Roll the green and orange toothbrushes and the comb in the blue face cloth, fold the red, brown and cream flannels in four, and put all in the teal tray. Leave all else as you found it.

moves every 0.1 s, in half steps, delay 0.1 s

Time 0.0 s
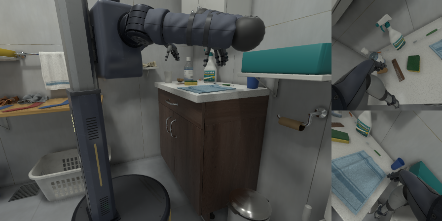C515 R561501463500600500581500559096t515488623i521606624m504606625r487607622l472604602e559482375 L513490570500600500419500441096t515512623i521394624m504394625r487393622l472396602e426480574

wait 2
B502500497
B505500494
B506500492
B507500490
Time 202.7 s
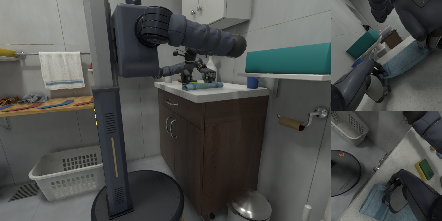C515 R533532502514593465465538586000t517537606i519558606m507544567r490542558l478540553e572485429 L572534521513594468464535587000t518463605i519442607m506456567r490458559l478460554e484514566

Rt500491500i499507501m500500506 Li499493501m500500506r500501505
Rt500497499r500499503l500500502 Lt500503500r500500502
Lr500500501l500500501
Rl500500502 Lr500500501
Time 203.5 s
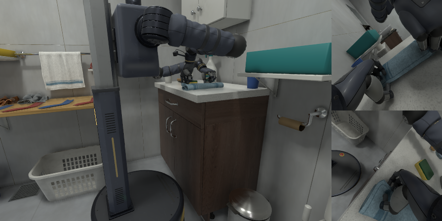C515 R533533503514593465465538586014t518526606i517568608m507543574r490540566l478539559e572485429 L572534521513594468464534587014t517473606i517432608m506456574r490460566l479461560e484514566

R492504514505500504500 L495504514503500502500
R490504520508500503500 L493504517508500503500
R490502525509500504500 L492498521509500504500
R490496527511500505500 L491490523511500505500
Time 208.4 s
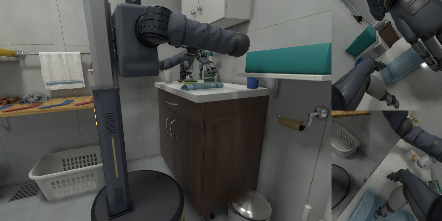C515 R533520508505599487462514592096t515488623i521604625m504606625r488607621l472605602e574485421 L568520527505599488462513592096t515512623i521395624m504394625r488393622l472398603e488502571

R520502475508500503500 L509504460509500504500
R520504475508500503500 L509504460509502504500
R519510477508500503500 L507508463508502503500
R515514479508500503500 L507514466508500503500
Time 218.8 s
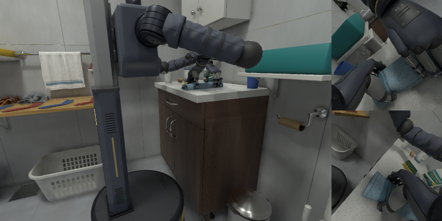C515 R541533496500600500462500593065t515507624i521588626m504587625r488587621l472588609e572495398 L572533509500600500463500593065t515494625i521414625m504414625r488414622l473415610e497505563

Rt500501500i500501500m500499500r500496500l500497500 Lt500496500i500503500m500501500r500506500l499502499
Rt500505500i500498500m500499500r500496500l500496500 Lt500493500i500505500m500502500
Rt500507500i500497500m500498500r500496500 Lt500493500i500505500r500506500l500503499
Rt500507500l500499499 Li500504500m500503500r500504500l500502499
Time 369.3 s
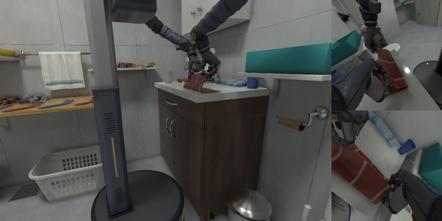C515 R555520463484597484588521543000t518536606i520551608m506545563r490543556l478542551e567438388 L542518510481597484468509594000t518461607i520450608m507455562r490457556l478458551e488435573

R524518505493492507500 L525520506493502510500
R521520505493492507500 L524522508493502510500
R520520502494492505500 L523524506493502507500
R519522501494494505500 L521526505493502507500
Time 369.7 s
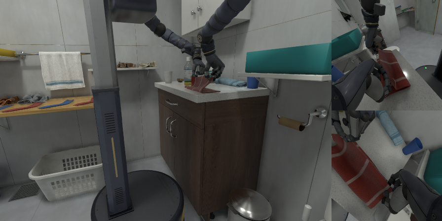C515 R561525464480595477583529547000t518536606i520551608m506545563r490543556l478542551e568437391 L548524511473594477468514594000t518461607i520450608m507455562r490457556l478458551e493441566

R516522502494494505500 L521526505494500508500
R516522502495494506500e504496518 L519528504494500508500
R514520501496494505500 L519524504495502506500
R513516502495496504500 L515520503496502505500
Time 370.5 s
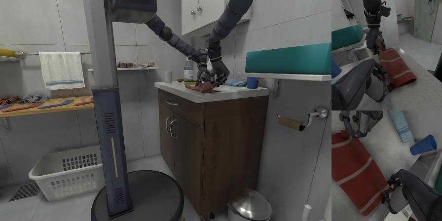C515 R565532464476592470578537550000t518536606i520551608m506545563r490543556l478542551e568437396 L553532512465589471468518593000t518461607i520450608m507455562r490457556l478458551e502449550

L500500500
hold
hold
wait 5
L502502501
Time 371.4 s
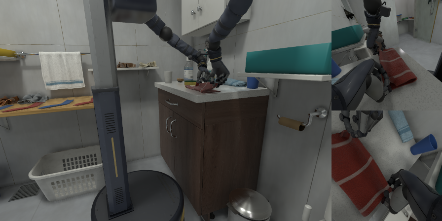C515 R565532464476592470578537550000t518536606i520551608m506545563r490543556l478542551e568437396 L554532512465589471468517593000t518461607i520450608m507455562r490457556l478458551e502449550

R503502500
R503506500 L500504503
R502508501 L502506504
R502506501499498502500 L502506501500502500500
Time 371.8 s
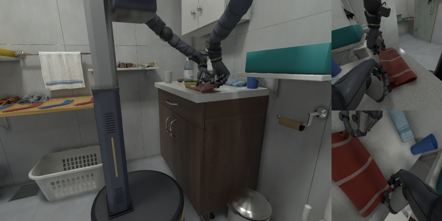C515 R566533464476592470578537550000t518536606i520551608m506545563r490543556l478542551e568438397 L554533513465589471468517593000t518461607i520450608m507455562r490457556l478458551e503450549

R503504500 L502504501t501490494i502510493
R504502501500500500500t500505497i500497496m500500502r500499502l500500501 L499502504t500495496i501503495m500501503r500501502l500501501
R504500501t499496500i498508499m500498507r500498505l500499503 L500500507t500505499i499491499m500502507r500501504l500501503
R504498501t499490501i497516500m500500508r500496507l501498507 L500500507t499512500i498483499m500501506r501503507l501503506
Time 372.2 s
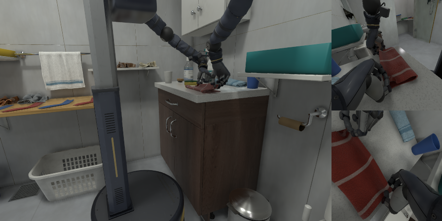C515 R567534464475592469578538550000t518536605i519553607m507544565r490542558l478541552e568438397 L554533513465589472468517593000t518461605i520447607m507456566r490458558l478459552e504450547

R506498502t500489501i498516501m500500508r500498507l501498506 L501500506t499514501i497483500m500500509r500502508l501502507
R506500502t500492501 L499500504t499511502
R505500504i500503500m500500503r500501503l500500502 L499500504t500504500i499497500r500500502
R505500504r500500502 L499500504r500500501
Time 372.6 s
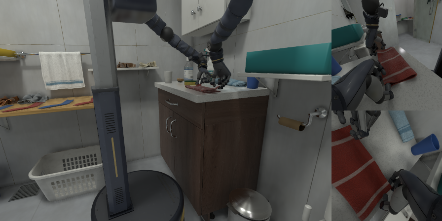C515 R568533465475592469578538550016t517526607i517569608m507544573r490540565l479539558e568438398 L554533515465589472468517593017t517475607i517430607m507456574r490460565l479461559e504450547

R506498502l500500501 L499498504
R504498501 L500498507
R504500501 L500498507
R508498503 L499498509
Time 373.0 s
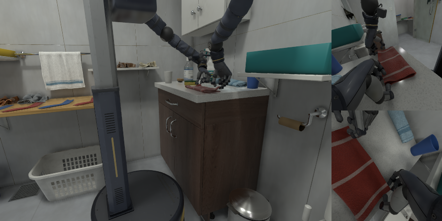C515 R569533465475592469578538550016t517525607i517568608m507544574r490540566l478539559e568438398 L554533516465589472469517593016t517475606i517431607m507456574r490460566l479461559e504450547

R508496506 L498494513
R510488507502502497500 L494488518502498497500
R510480507505504494500 L492482521504498495500e478476551
R505470504509506491500 L489474519505498489500
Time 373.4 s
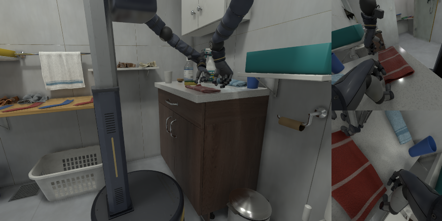C515 R571530467478593472580534550016t517525607i517568608m507544574r490540566l478539559e569437398 L553530520468591473468516593016t517475606i517431607m507456574r490460566l479461559e501447554

R500462497512508487500 L487470511509498484500
R494460491513508485500 L488468503509498484500
R493462485512508487500e499486464 L488472499507498483500
R491466479513508489500e498486462 L488480496506498485500
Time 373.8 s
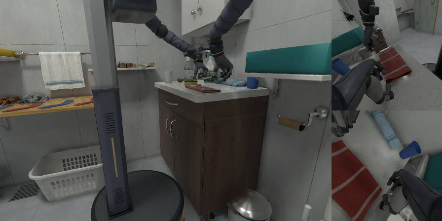C515 R571522465486598483586521547016t517525607i517568608m507544574r490540566l478539559e569435390 L551524521480596479469514594016t517475606i517431607m507456574r490460566l479461559e492440567

R489472475512508494500 L487488493505498489500
R486476468511508495500 L489494492504498491500
R487476466509508494500 L490496490504498491500
R486476465508508496500 L488496489504498491500
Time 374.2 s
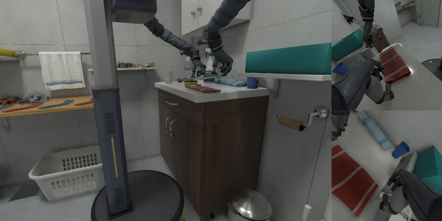C515 R568516458490599491589513543016t517525607i517568608m507544574r490540566l478539559e567433380 L548523519488598483468513594016t517475606i517431607m507456574r490460566l479461559e487438572

R485474467510508497500 L488494489505498489500
R486474468511508495500 L487496491505498489500
R486476468509508494500 L488496489504500491500
R486476468509508494500 L489496492504500491500e490486510
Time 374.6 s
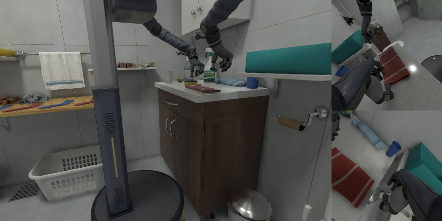C515 R565511452493600498592507539016t517525607i517568608m507544574r490540566l478539559e563431370 L546522518495599486468511594016t517475606i517431607m507456574r490460566l479461559e484436575

R486476468511508495500 L488496489504498491500
R487478466510508497500 L490496490504498491500
R488478469508506496500 L490496490503500492500
R491484479505504496500 L492496494502500494500
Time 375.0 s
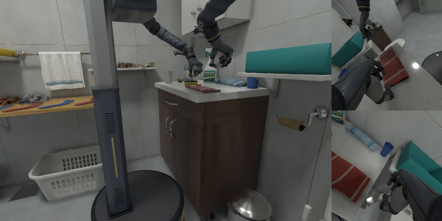C515 R563506445496600506594501534016t517525607i517568608m507544574r490540566l478539559e558428360 L544521516501599489468511594016t517475606i517431607m507456574r490460566l479461559e481433577

R494490488504504498500 L494500495501500496500
R497496493
hold
hold
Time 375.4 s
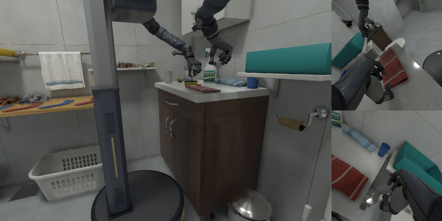C515 R562505444497600508595500532016t517525607i517568608m507544574r490540566l478539559e557428358 L544521515503599490468511594016t517475606i517431607m507456574r490460566l479461559e481433578

L500498500
hold
L500502500
L501508498498498499500
L501516496497498498500
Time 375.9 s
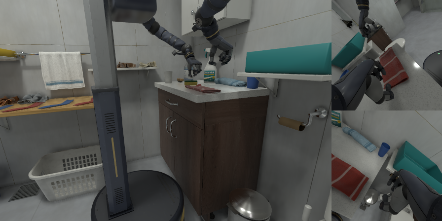C515 R562505444497600508595500532016t517525607i517568608m507544574r490540566l478539559e557428358 L544521515504599489468511594016t517475606i517431607m507456574r490460566l479461559e480434577

L501524496492500497500
L501530496490500497500
L501532496491500496500
L502532494492500497500
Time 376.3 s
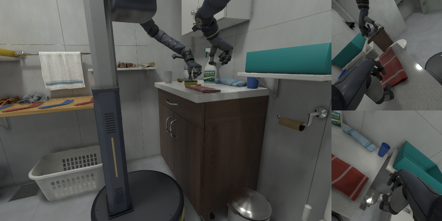C515 R562505444497600508595500532016t517525607i517568608m507544574r490540566l478539559e557428358 L544527514506598484468517593016t517475606i517431607m507456574r490460566l479461559e478441575

L502532494492500497500
L501530496
L500526497e505516489
L501518498e507508493
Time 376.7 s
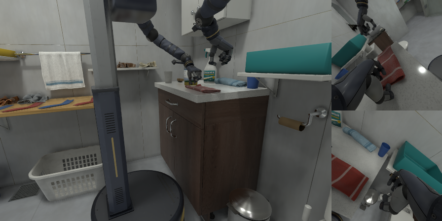C515 R562505444497600508595500532016t517525607i517568608m507544574r490540566l478539559e557428358 L545534512507598479468522592016t517475606i517431607m507456574r490460566l479461559e478447571

L503510500
hold
L500502500
hold
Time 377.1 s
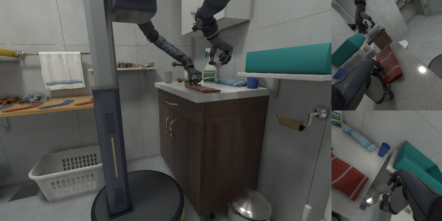C515 R562505444497600508595500532016t517525607i517568608m507544574r490540566l478539559e557428358 L545536512507598480468522592016t517475606i517431607m507456574r490460566l479461559e478448570

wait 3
L498502499
L498506499497500500500
L500508500
L500506500
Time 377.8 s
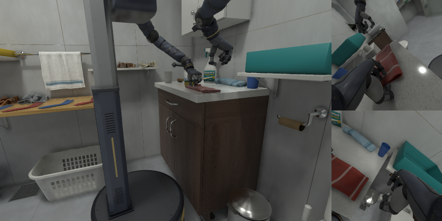C515 R562505444497600508595500532016t517525607i517568608m507544574r490540566l478539559e557428358 L545537512507597479468523592016t517475606i517431607m507456574r490460566l479461559e478449570

L498504499
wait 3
L500502500
hold
L500504500
hold
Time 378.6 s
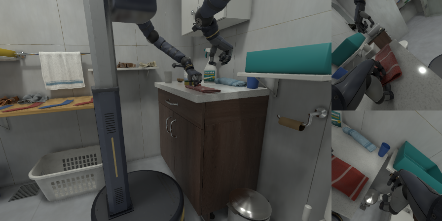C515 R562505444497600508595500532016t517525607i517568608m507544574r490540566l478539559e557428358 L545537512507597479468522592016t517475606i517431607m507456574r490460566l479461559e478450569

hold
L498502499t500499500
L500502497t500497499i500502499m500500499
Lt501494498i501505498m500500497r500500497l500499498
L501502496t501491497i501508497l501500497
L502502494t501494499i501505499m500500497r500500497l501499497
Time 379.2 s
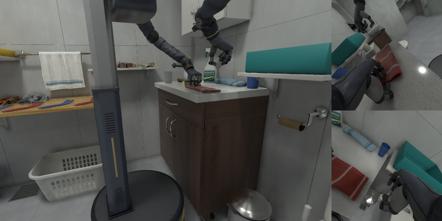C515 R562505444497600508595500532016t517525607i517568608m507544574r490540566l478539559e557428358 L545537512507597479468522592009t517470605i518436605m507456572r490460564l479461557e478450569

L502500494t501494499i501505499m500500497r500500497l501499498
L501500496t501495499i501504499m500500497l501500498
L501502496t500495498i500505499m500500497r500500497l500500498
L501502496t500495499i500505500m500500497l500500498
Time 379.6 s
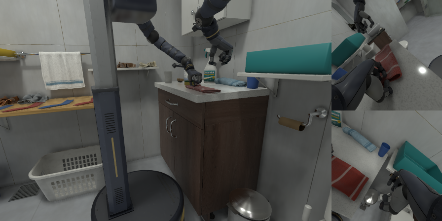C515 R562505444497600508595500532016t517525607i517568608m507544574r490540566l478539559e557428358 L545538511507597479468523592000t518463603i519442604m507456568r490460561l479460555e479450569

L502502497t500495499i500504500m500500497r500499497l500500498
L501502498t500495499i500505499m500500497l500499498
Lt501495499i501505498m500500497r500499498
L500504500r500499498l500499499
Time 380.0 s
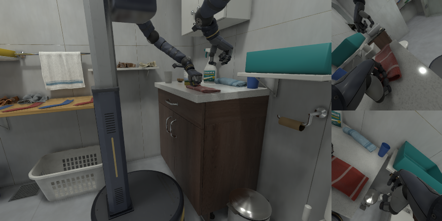C515 R562505444497600508595500532016t517525607i517568608m507544574r490540566l478539559e557428358 L545538510507597478468523592000t518460603i519443605m507456564r490459557l479459552e479450568

Lt501497500i501504499m500499498l500499499
L499502502i501505499r499499499
Lt501495499i501506498r499498499
Li501507497
Lt501494498
hold
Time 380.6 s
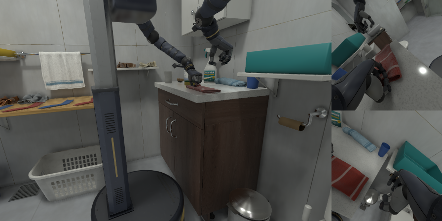C515 R562505444497600508595500532016t517525607i517568608m507544574r490540566l478539559e557428358 L546538510507597478468523592000t518459604i519444606m507455563r490457556l478458551e479450568

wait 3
L499500502502500501500t501497499i501505498m500500501r500500501
L496498502506500502500t500506502i499496500m500501505l501501503
L495498504506500502500t499516503i498486501m500502508r500501505l501503505
L495496504503500502500t499520502i497482501m500500506r500502505l500502504
